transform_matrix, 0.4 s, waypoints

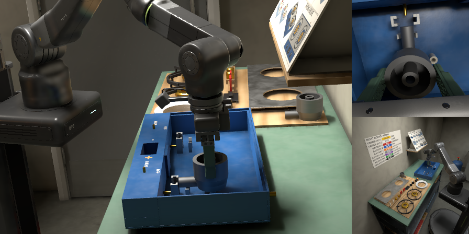R 674 -349 908, 1 0 -100, -31 95 0, 72. Base. Camera 1037 -1394 1416, -36 87 -34, 93 35 -8
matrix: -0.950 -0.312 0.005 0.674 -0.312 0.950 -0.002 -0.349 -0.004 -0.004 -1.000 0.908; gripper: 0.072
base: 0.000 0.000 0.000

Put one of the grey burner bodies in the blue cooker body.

matrix: -0.950 -0.312 0.006 0.674 -0.312 0.950 -0.003 -0.350 -0.004 -0.004 -1.000 0.900; gripper: 0.062
